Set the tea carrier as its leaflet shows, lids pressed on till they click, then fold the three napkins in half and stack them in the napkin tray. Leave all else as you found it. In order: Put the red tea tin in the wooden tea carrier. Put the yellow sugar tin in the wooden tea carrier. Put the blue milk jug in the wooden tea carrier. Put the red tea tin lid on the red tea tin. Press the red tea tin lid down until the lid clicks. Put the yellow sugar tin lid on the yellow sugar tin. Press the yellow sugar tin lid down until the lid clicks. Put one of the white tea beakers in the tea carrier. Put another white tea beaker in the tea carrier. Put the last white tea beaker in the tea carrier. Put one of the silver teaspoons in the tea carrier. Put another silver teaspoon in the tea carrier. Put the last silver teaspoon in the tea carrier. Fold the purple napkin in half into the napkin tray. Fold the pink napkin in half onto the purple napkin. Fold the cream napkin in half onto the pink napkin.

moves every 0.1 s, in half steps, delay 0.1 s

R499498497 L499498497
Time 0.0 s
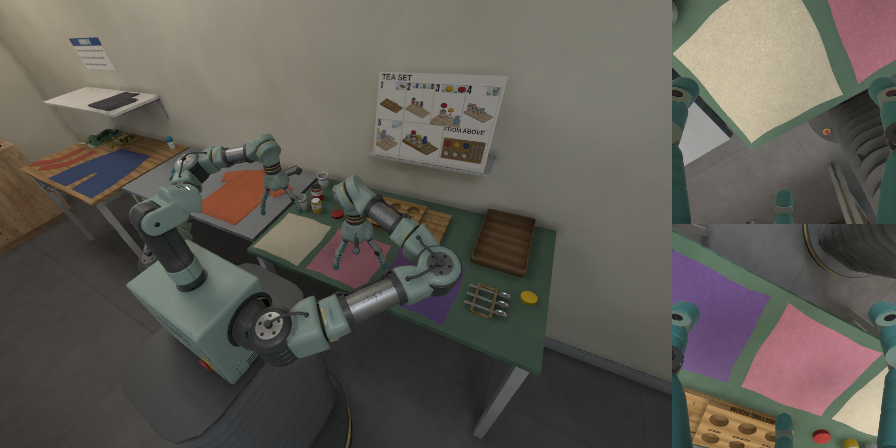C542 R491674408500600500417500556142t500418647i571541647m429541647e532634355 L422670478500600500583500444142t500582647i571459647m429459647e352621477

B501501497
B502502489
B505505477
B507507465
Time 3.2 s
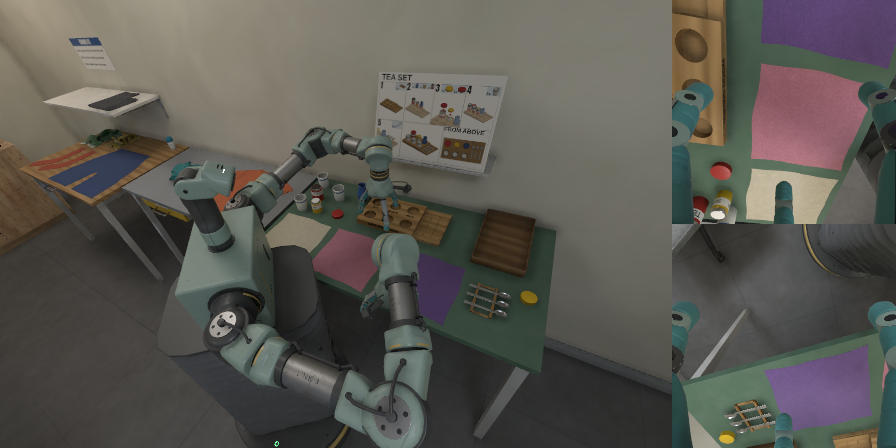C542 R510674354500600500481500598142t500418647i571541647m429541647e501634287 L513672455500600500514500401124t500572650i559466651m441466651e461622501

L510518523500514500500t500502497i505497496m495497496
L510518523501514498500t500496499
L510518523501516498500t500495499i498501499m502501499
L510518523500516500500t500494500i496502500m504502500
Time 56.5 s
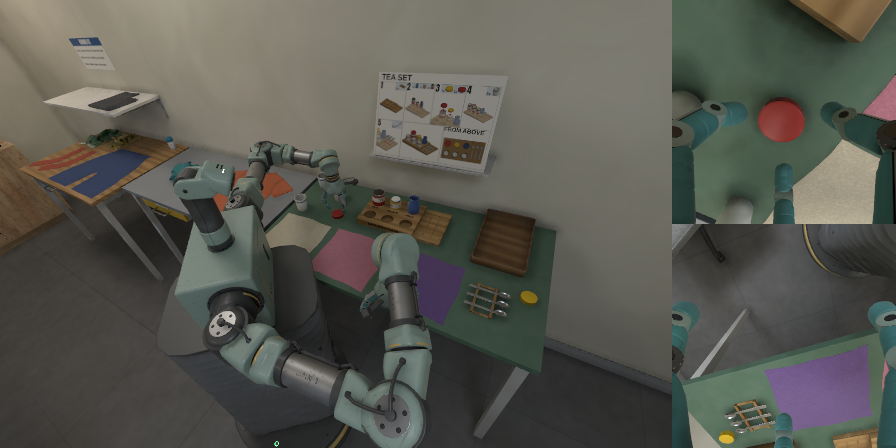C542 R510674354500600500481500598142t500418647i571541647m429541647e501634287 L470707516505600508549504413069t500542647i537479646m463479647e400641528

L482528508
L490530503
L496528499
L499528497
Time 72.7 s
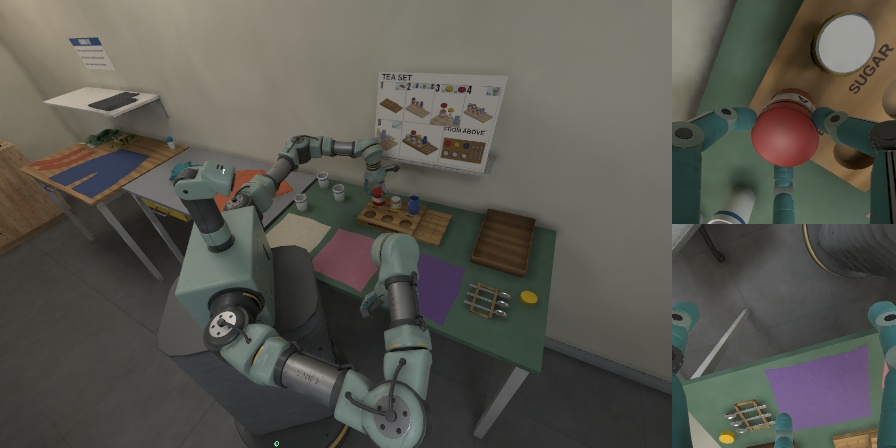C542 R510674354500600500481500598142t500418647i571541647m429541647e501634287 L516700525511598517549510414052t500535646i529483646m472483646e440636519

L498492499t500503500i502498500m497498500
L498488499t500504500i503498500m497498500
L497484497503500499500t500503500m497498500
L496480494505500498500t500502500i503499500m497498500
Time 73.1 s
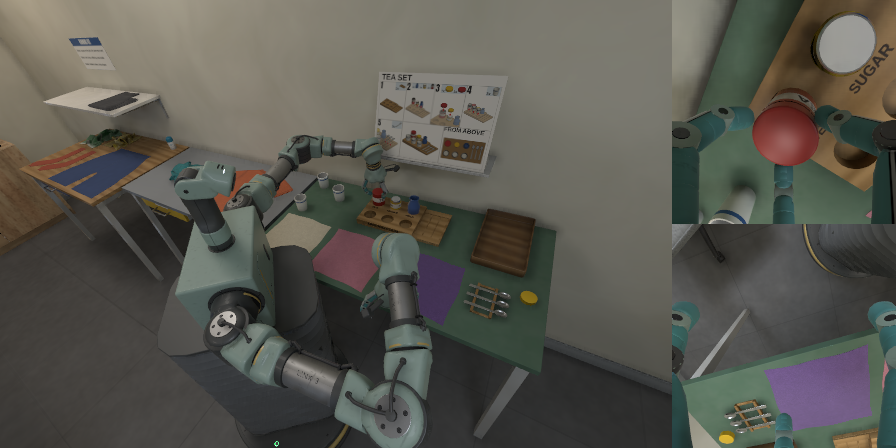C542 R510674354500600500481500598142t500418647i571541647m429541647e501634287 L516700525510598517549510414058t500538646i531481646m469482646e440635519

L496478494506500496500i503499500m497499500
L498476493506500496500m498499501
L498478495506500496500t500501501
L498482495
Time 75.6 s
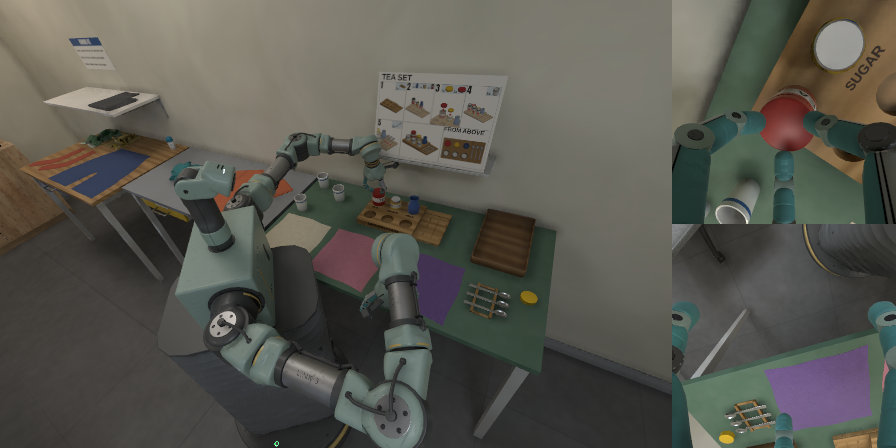C542 R510674354500600500481500598142t500418647i571541647m429541647e501634287 L516695524513597522550513414037t500527646i523487646m477487647e438633519

Lt500498500i498501500m502501500
Lt500492497i490506495m511506495
L499496497t500502501i503498501m497498501
Lt500500501i500500501m500500501
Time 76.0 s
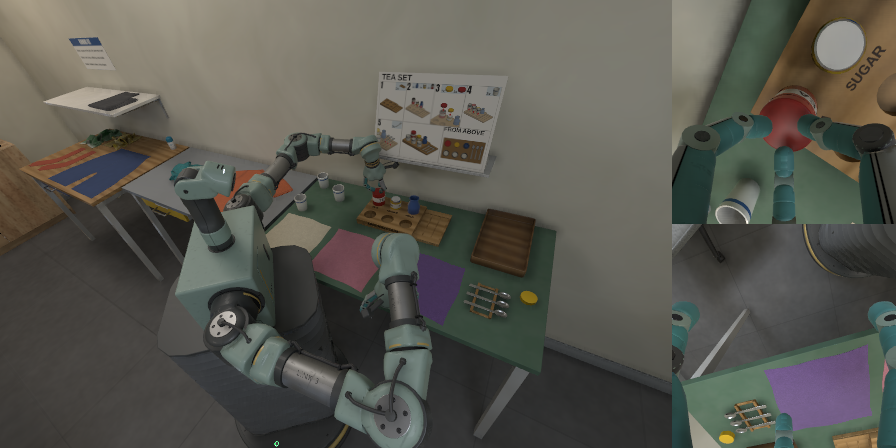C542 R510674354500600500481500598142t500418647i571541647m429541647e501634287 L516695524513597522550513414021t500520645i515491644m485491644e438633519

L501496498t500494498i492505497m508505497
Lt500497499i497502499m503502499
L498498499t500489495i487507493m513508493
L498498499t500503502i504498503m497498503
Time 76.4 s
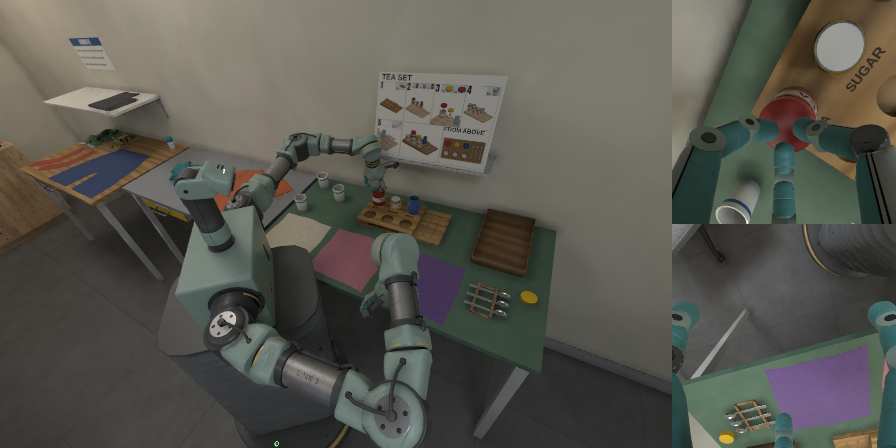C542 R510674354500600500481500598142t500418647i571541647m429541647e501634287 L516695524513597522550513414014t500517644i512493643m488493643e438633519

Lt500495499i494504498m507504498
L500496500t500504504i506497505m495497505
L500496500t500499500i498501500m502501500
L499496502t500490496i488507494m512507493
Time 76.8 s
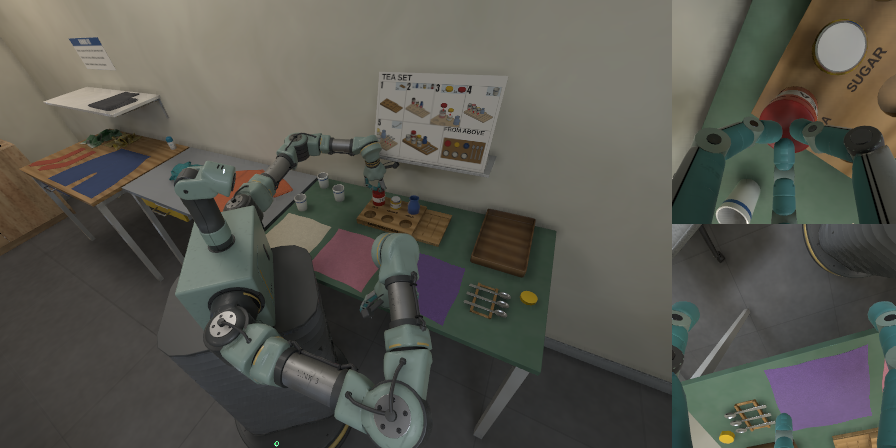C542 R510674354500600500481500598142t500418647i571541647m429541647e501634287 L516695525513597522550513414010t500515645i511494644m490495644e438633519

L499498502t500500501i501499501m500500501
Lt500495498i494503497m506504497
L500498500t500503503i503497504m497497504
L500496500t500499502i501499503m499499503
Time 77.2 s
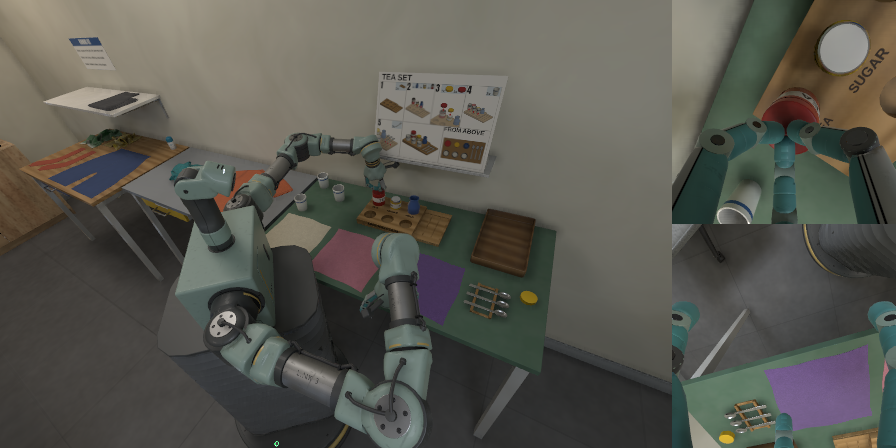C542 R510674354500600500481500598142t500418647i571541647m429541647e501634287 L517695525513597522550513414001t500511644i507496643m494497643e438633519

L500496500i500499503m500499503
Lt500497501i497501501m503501501
L498498499t500496500i496502500m504502500
L498498499t500495500i495503500
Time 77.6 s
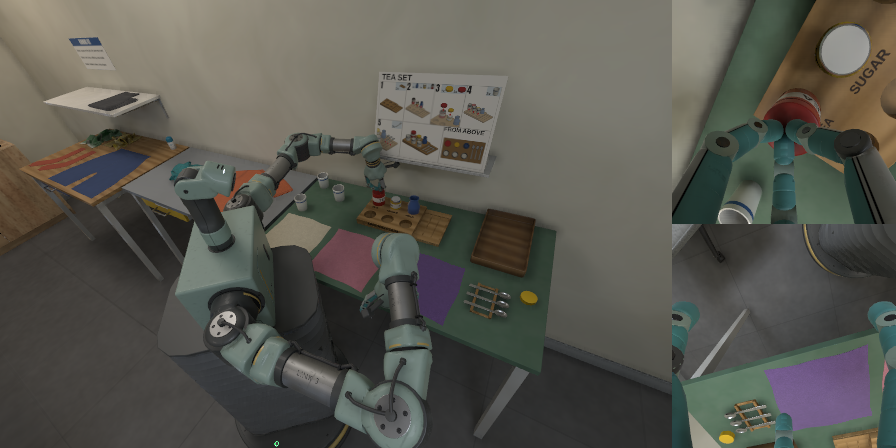C542 R510674354500600500481500598142t500418647i571541647m429541647e501634287 L517695525513597522550513414002t500510647i508495647m493496647e439633519

Lt500495500
L498496499t500497498i495503497m506503497
Lt500495497i493504496m508504496
hold
L499498497t500495498
L499500497
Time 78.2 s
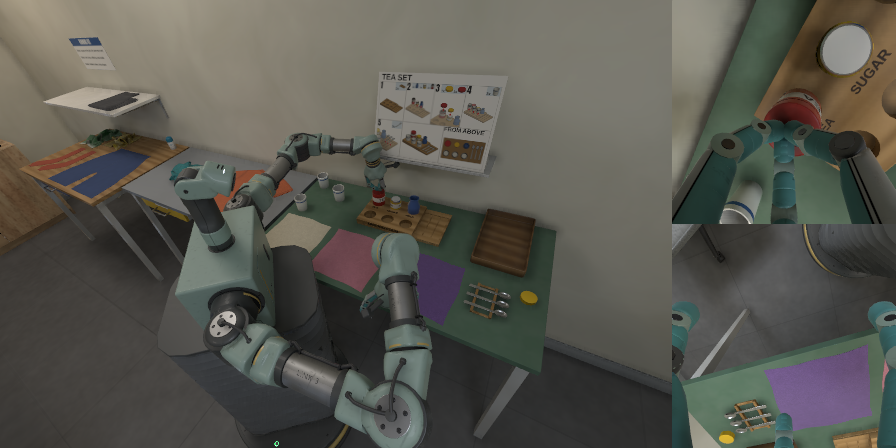C542 R510674354500600500481500598142t500418647i571541647m429541647e501634287 L517695526513597522550513414000t500508647i506496648m494497647e439633519

L499502497
L498504499
L496504499t500491496i488507493m512507493
L496506499t500480488i475514481m525515481
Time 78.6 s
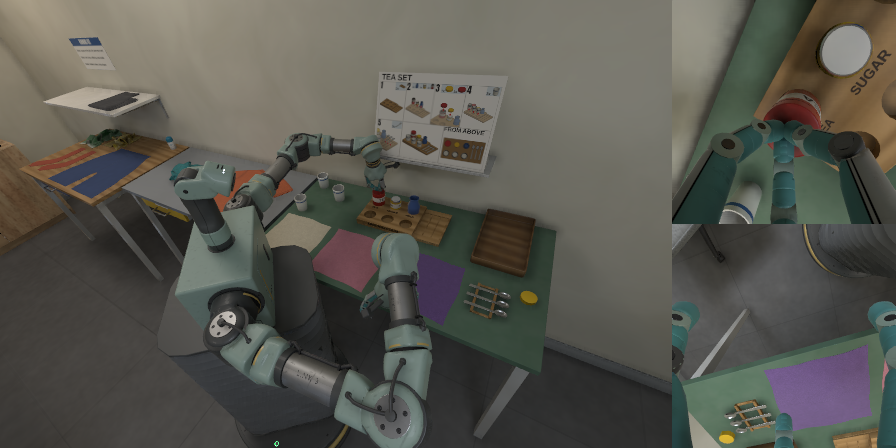C542 R510674354500600500481500598142t500418647i571541647m429541647e501634287 L517696526513597522550513414000t500508647i507496648m494496647e439633519

L498508499t500471479i464521465m536521465
L498510499t500469476i462522460m537522460
L498512499m537522461
Li463521461
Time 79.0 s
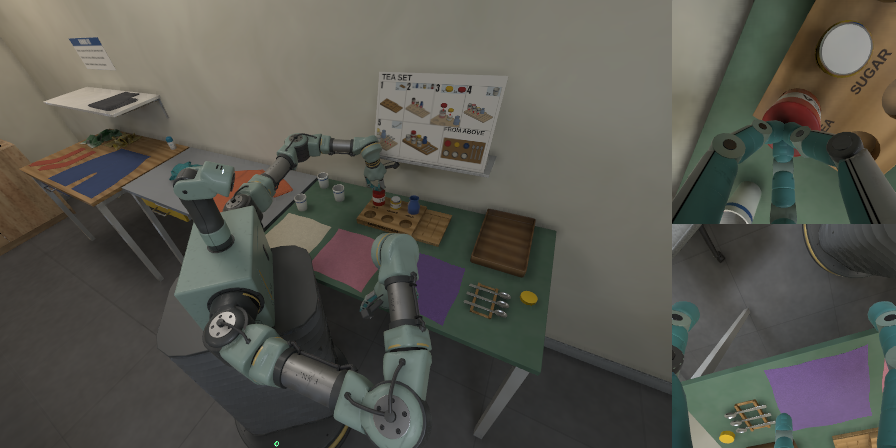C542 R510674354500600500481500598142t500418647i571541647m429541647e501634287 L517696525513597522550512414000t500505646i506497647m496497647e439634519

L500512500
hold
hold
hold
hold
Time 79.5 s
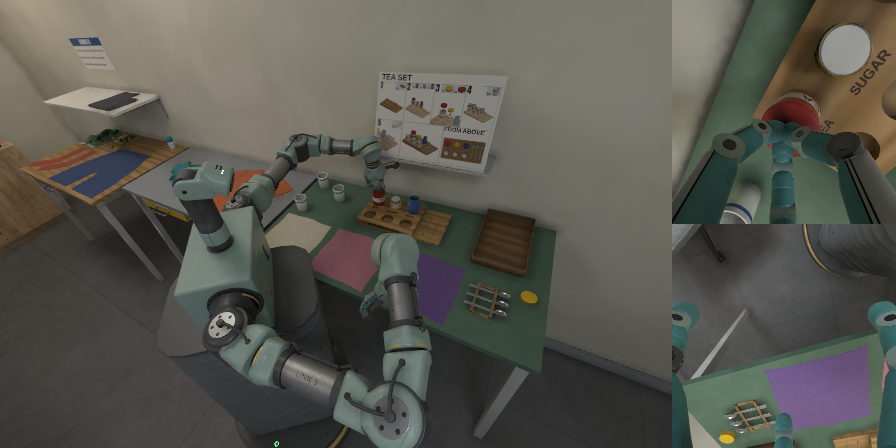C542 R510674354500600500481500598142t500418647i571541647m429541647e501634287 L517696525514597522550512414000t500505646i506497647m496496646e439634519

L497514501
L497516501
L497518501t500471478
L497520501
L496522500
L496524500
L497524501
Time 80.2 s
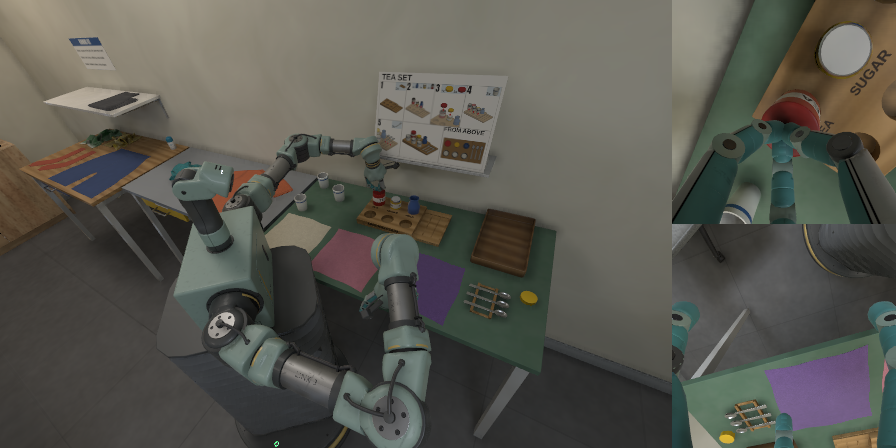C542 R510674353500600500481500598142t500418647i571541647m429541647e501634287 L517697525514597522550512414000t500505646i506497647m496496646e439634519

L497526501
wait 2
L497520501
L497516501
L497510501
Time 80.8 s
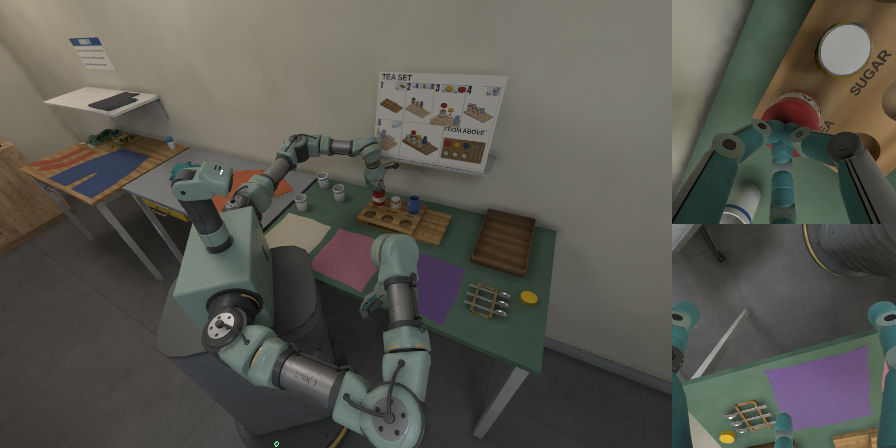C542 R510674353500600500481500598142t500418647i571541647m429541647e501634287 L517697525514596522550512414000t500505645i506497647m496496646e439634519

L497504501
L496500500
L496496499
L494492493
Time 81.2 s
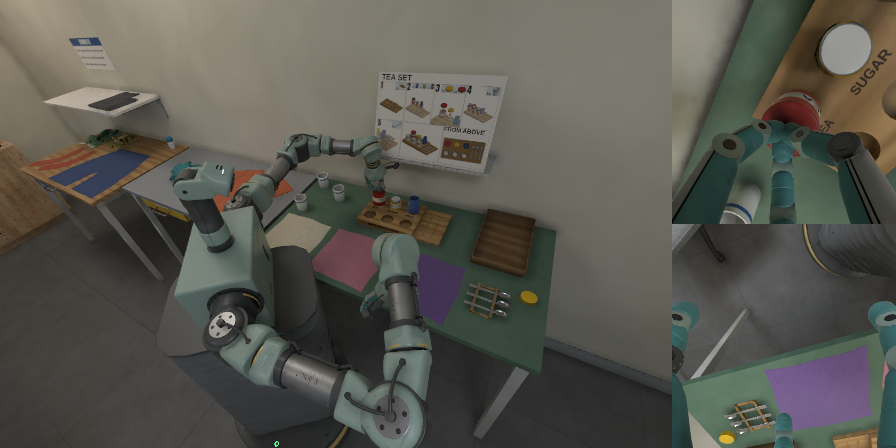C542 R510674354500600500481500598142t500418647i571541647m429541647e501634287 L517697525513597522550513414000t500505646i506497647m496496646e439634519

L490492487
L485490483
L482492480
L480492473497500501500
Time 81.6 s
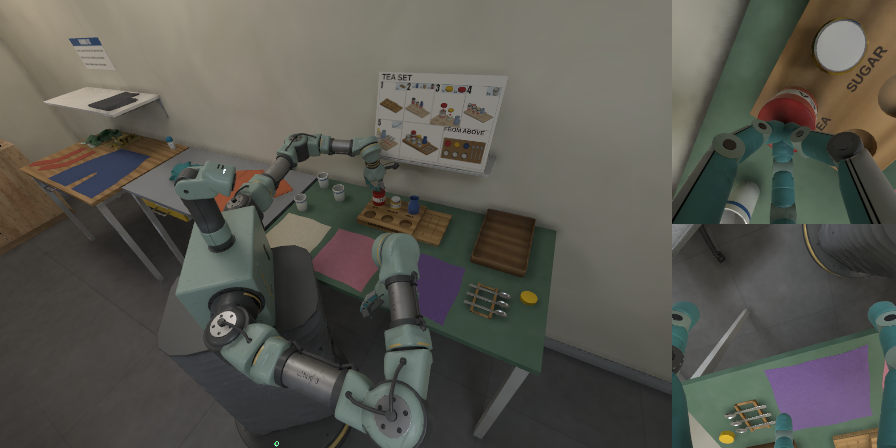C542 R510674354500600500481500598142t500418647i571541647m429541647e501634287 L516696524513597522549513414000t500505646i506497647m496496647e438633519

L477492465
L472490457495500502500
L466488450494500504500t500473480i465520465m534520466
L463488447491500505500t500479485i471517474m528517474
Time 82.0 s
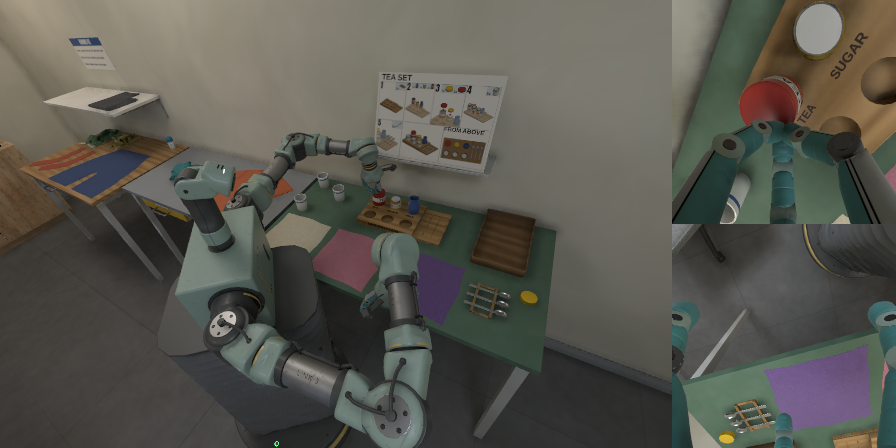C542 R510674354500600500481500598142t500418647i571541647m429541647e501634287 L512695519513597520549512414000t500505646i506497647m496496647e435633520

L463488447t500485490i478513482m522513483
L467490453494500504500t500492494i486509489m514508490
L473492459494500504500t500498497i495504495m506503496
L482494474t500499498i497503497m503501497
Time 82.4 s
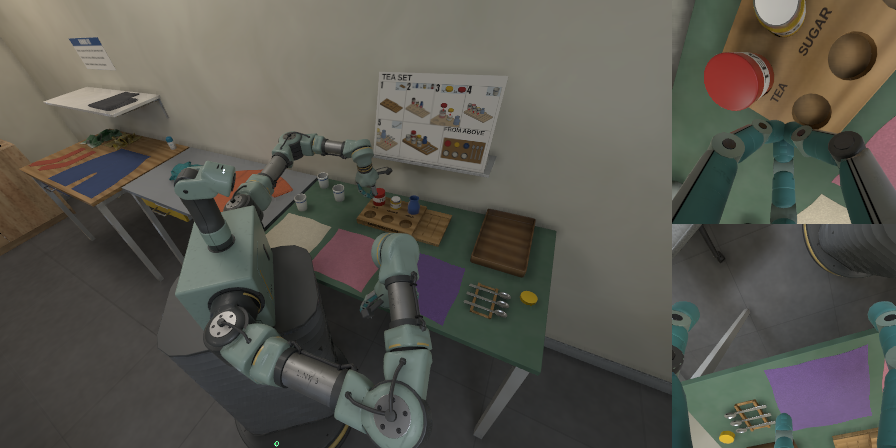C542 R510674354500600500481500598142t500418647i571541647m429541647e501634287 L506694510510598517549510413000t500507646i506498647m495497647e433632521

Lm503501498
Lt500498499
hold
Lt500502500i501500500m500499500
Lt500500501i500501500
